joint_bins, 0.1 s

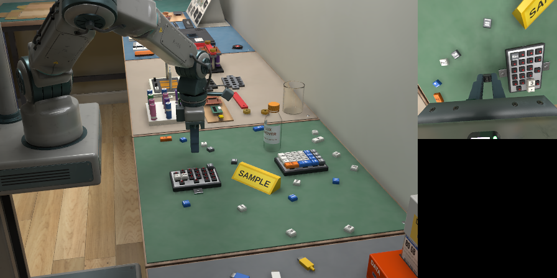R joints -111 -51 -108 132 -67 53 54, 415 -73 53, -1 0 -100, -10 -100 0, 16. Torso joints 479. Base. Camera 249 -1245 652, 15 88 -44, 98 -18 -2

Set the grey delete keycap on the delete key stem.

130 131 124 125 130 125 153 25 128 128 128 128
